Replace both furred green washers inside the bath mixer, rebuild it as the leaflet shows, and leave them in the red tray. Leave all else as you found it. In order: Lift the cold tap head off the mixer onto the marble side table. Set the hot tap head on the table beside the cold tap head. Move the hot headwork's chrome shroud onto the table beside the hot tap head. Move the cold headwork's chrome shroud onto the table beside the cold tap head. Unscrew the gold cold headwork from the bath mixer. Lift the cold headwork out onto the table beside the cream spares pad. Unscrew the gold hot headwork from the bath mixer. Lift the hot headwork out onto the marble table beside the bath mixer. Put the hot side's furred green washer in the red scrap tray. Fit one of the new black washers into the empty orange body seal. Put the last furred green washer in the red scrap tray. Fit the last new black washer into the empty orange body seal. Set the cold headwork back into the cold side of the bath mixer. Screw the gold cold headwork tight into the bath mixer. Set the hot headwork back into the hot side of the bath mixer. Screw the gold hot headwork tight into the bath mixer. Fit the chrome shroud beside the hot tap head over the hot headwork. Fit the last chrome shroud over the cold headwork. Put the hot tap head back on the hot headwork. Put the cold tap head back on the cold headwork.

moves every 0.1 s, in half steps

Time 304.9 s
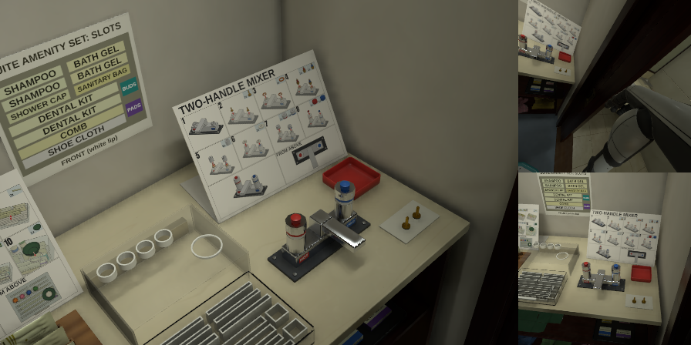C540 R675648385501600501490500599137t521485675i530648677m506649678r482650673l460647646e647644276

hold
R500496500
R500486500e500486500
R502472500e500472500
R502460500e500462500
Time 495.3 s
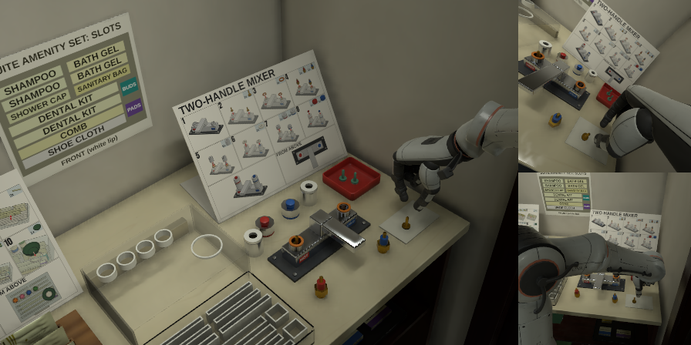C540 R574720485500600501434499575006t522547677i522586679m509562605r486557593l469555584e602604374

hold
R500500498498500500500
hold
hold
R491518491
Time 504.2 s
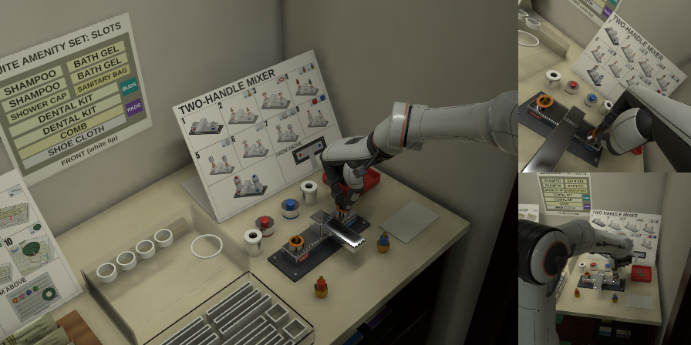C540 R534719487500600500434500575000t521549677i524572678m509562597r486558587l469557579e594606381

R502498498
hold
R500498500
hold
hold
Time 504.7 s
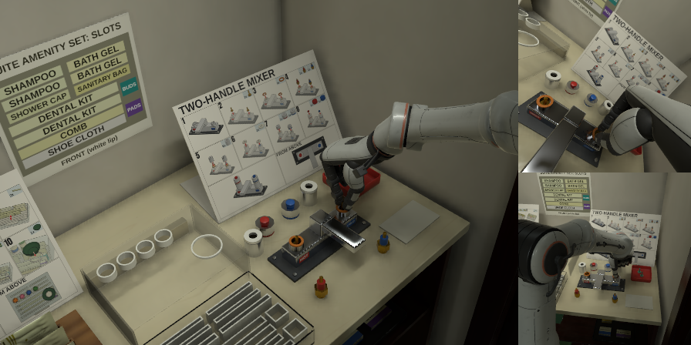C540 R534719487500600500434500575000t521549677i524572678m509562597r486558587l469557579e594606381

hold
hold
R502496500t501506499r500500499
Rt500502499
Rt500499500i500501500r500500501
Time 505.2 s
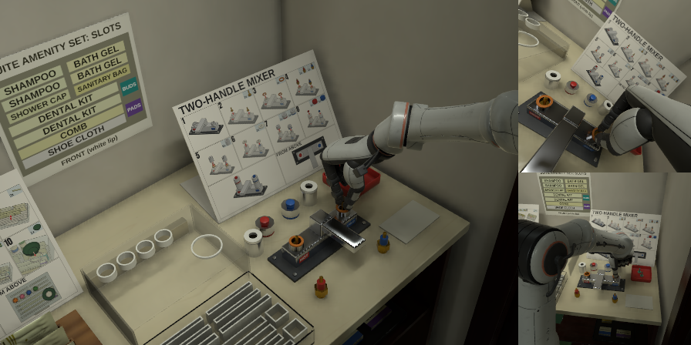C540 R534718487500600500434500575000t521547677i524572678m509562597r486558587l469557578e594606381

Rt500499500i500502501r500500501
Rt500500499i499504501
Rt500499499i499505501
Rt501496499i499509501m500500501r500500501l500500501
Rt501494500i497522502m500500504r500500503l500500502
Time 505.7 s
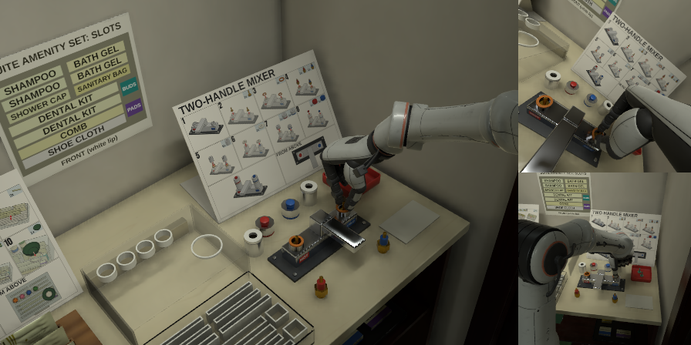C540 R534718487500600500434500575004t521543677i523574679m509562598r486558588l469557579e594606381

Rt501497500m500500506l501498504
Rt500501500i499509499m500500503r500500503l501498504
Rt500504500i501496498m500500503r500500503l500500502
Rt500505500m500500502l500500502
Rt500505500m500500502r500499502
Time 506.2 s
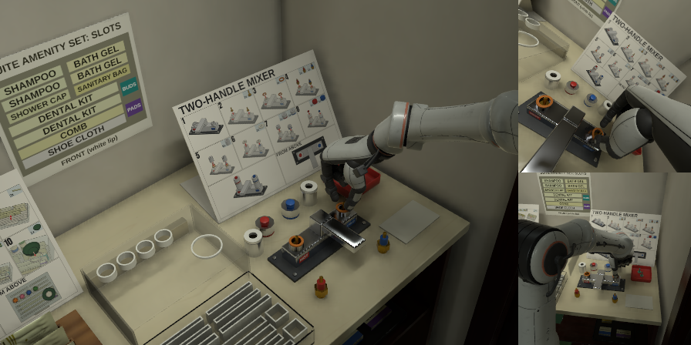C540 R534718487500600500434500575007t521545677i523586678m509562604r486558593l469556584e594606381

hold
hold
hold
R502494498
R502476498
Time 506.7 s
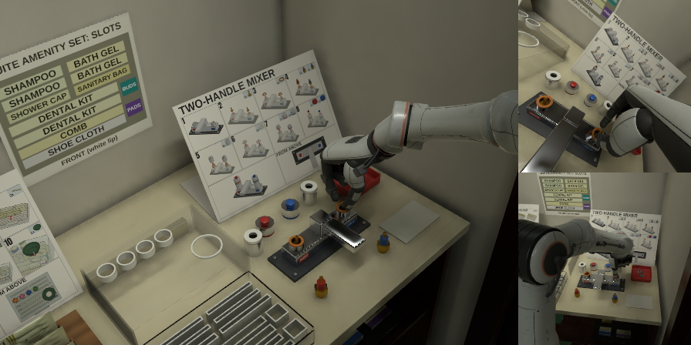C540 R534718487500600500434500575005t522548677i523585678m509562605r486557594l470555585e594606380

R508456493
R530454476
R553464458t500497500i499503500
R566480447t500491500i499509500
R574494440t500488500i499512500
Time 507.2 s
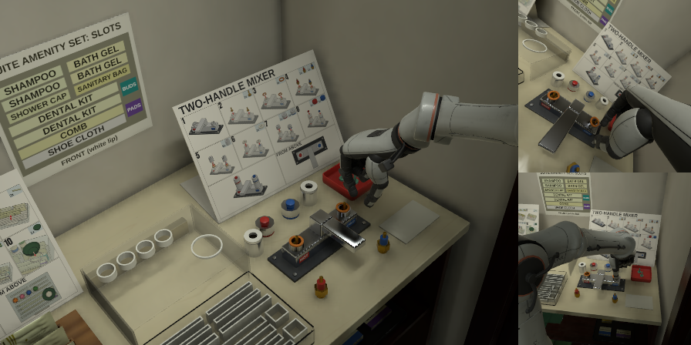C540 R546709477499600501434499575014t522542677i522591678m509562605r486557594l470555585e599603367

R574510440
R562524449
R542536467
R519540485
R506530496
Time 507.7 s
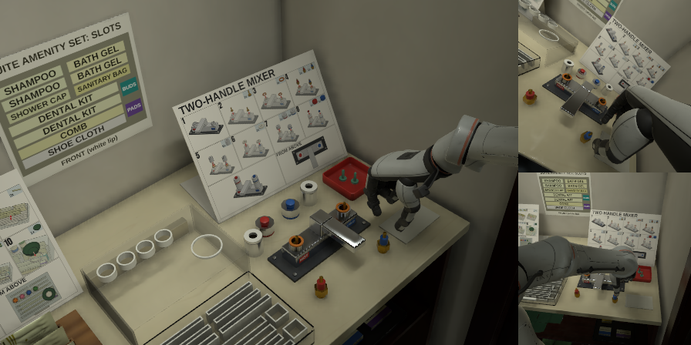C540 R557716468499600500434499575023t521536677i522597678m509562605r486557594l470555585e603603357

hold
hold
hold
R493512490
R487526483
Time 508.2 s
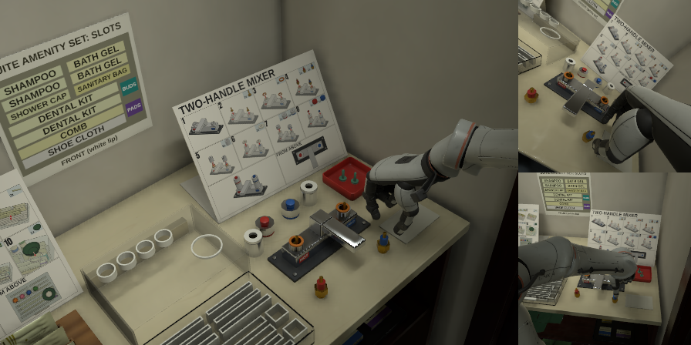C540 R556719467500600500434500575023t521536677i522597678m509562605r486557594l470555585e602603358

R489536485
R496538494
R500542498
R500542498
R500538498
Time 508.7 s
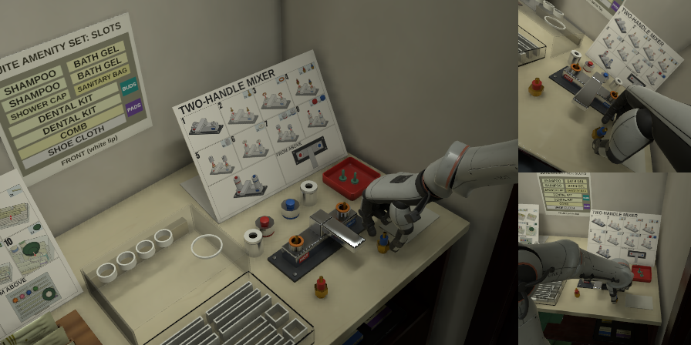C540 R555730466500600500434500575023t521536677i522597678m509562605r486557594l470555585e601603364

R502530498
R502518500
hold
hold
R500498498
hold
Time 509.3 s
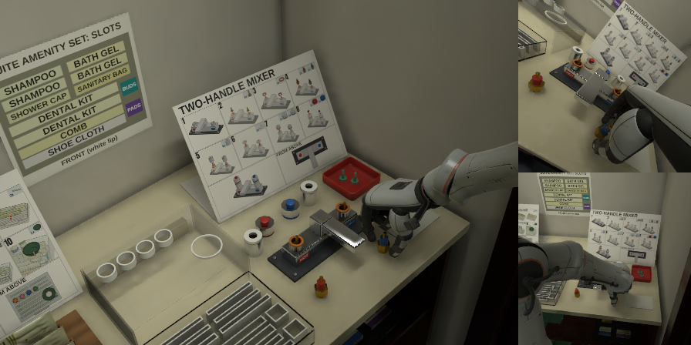C540 R555733466500600500434500575023t521536677i522597678m509562605r486557594l470555585e600603367

hold
Rt500506500i500495500
hold
Rt500506500i500495500
Rt500505500i500495500
Ri500495500
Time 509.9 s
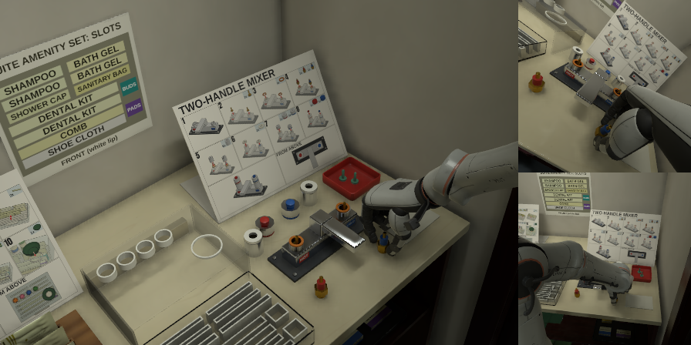C540 R555733466500600500434500575013t522542677i522591678m509562605r486557594l470555585e600603367

Rt500499500i500494500
Rt500500499i500498500
Rt500508498i501493498m500500499r499501499l501500499
Rt501517496i502487496m500500495r500500496l501501496
Rt502522494i503482494r500500496
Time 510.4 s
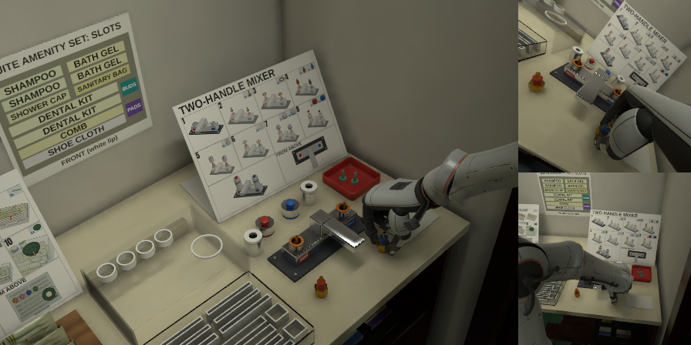C540 R555733466500600500434500575009t521545676i522587678m509562603r486557592l470556583e600603367

Rm500500495r500500496l501501496
Ri503480493m500500496r500500496l501501497
Rm500500496r500500496l501501497
Rm500500496r500501496l500501497
Rt503520494i503481494m500500496r500501496l500500497
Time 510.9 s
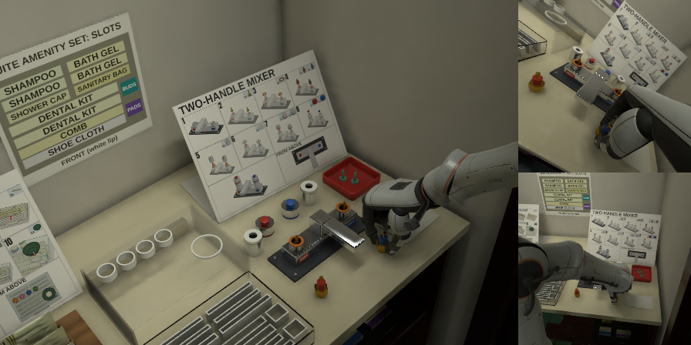C540 R555733466500600500434500575008t521545676i522587678m509562596r486557585l470558577e600603367

R500484500m500500496r499501496l500501497
R500456500m500500496r499501497l500501497
R500424500500498500500
R500402502m500501497r500502498l500501498
R495404508500490500500
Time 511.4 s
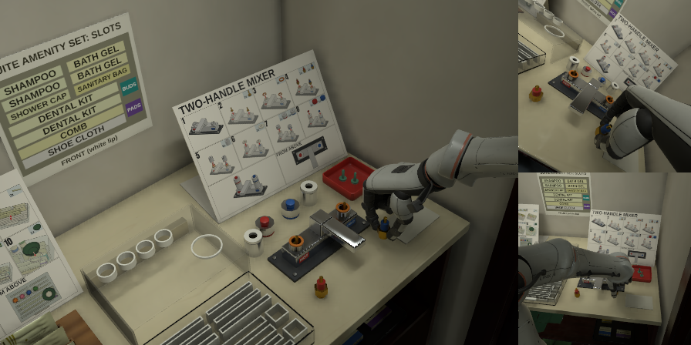C540 R555719466499600501433499574008t521545676i523587678m510563590r486559581l469559573e602603358

R485424517500476498500
R478456522498466498500t504520494r499502499
R476482526498462500500
R476496526498462502500
R476500524498462502500
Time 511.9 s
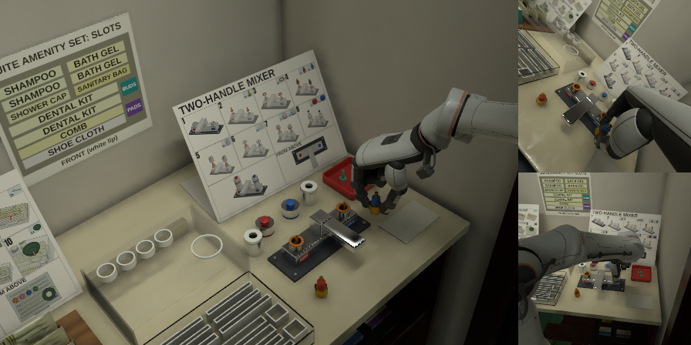C540 R549708471500600501414500552009t522545676i523587678m510563589r485561579l469560572e601603366

R476498524498464502500
R476498526500464502500
R478500526500464502500
R478500524498464502500
R476500524498462500500
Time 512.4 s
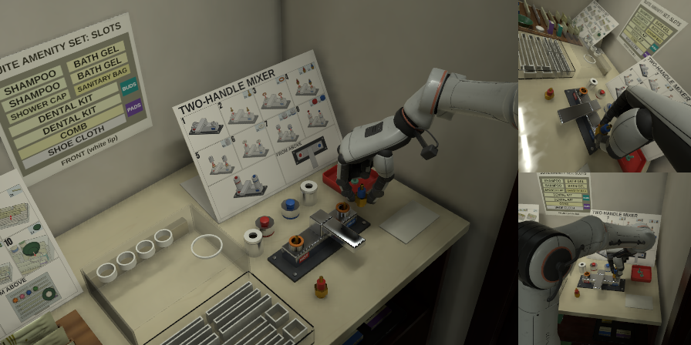C540 R543708478500600500402500519009t522545676i523587678m510563589r485561579l469560572e597606383

R476498524500462500500
R476498524500464502500
R476498524500464502500
R479508520500470502500
R487520513498480500500
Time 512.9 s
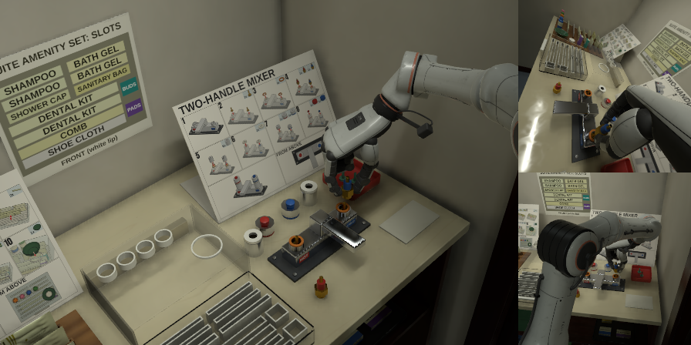C540 R536709485500600501401500485009t522545676i523587678m510563589r485561579l469560572e592613399

R494520506498488500500
hold
R500498498
hold
hold
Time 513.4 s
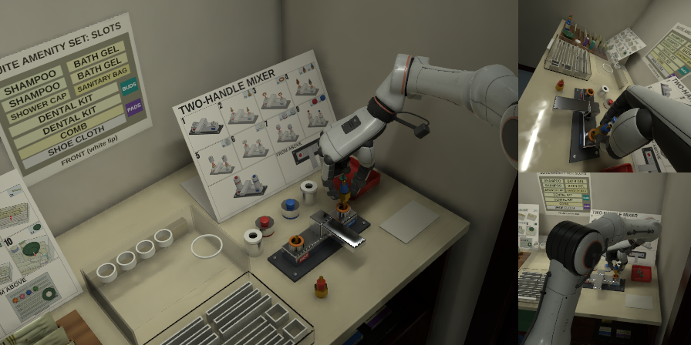C540 R535711485500600500402500480009t522545676i523587678m510563589r485561579l469560572e591615403

R502500498
R502504496
R502506496
R502508498
R502508498
